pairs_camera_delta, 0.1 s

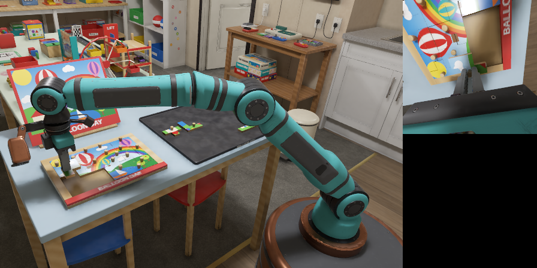R -405 92 930, -6 86 51, 62 43 -66, 11. Camera 1422, 6 -86 -50

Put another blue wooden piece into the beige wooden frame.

position x=-5 y=+19 z=+7 rotation rx=+0.0 ry=-0.8 rz=-0.6 grip=-11
